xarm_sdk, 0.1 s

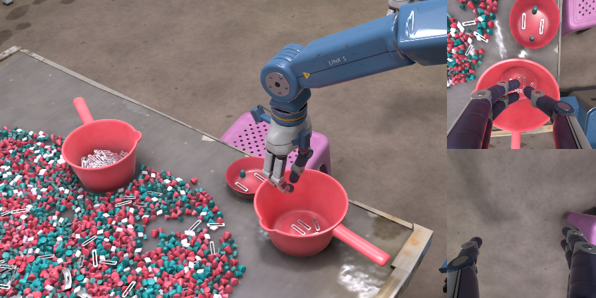R 658 -225 23, 0 0 -100, 0 100 0, 126, tips 0 -75 146, 12 74 147, -12 74 147. L 536 475 116, 1 0 -100, -16 -99 0, 5, tips 0 12 145, 12 -11 147, -12 -11 147. Camera 89 1127 891, 51 -55 -66, -78 -62 -8
right.set_servo_cartesian([658.4, -224.8, 22.6, -180.0, -0.1, 180.0])
right.set_gripper_position(850)
right.move_thumb(0.0, -74.9, 145.6)
right.move_index(11.5, 73.6, 146.7)
right.move_middle(-11.5, 73.6, 146.7)
left.set_servo_cartesian([535.7, 475.4, 115.8, -179.9, -0.3, -9.2])
left.set_gripper_position(35)
left.move_thumb(0.0, 11.7, 145.4)
left.move_index(11.5, -10.5, 146.6)
left.move_middle(-11.5, -10.6, 146.5)

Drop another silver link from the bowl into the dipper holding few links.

right.set_servo_cartesian([658.4, -224.8, 22.3, -180.0, -0.1, 180.0])
left.set_servo_cartesian([580.5, 452.8, 127.6, -180.0, -0.4, -9.3])
left.move_thumb(0.0, 12.1, 146.0)
left.move_index(11.5, -10.4, 146.6)
left.move_middle(-11.5, -11.4, 146.6)
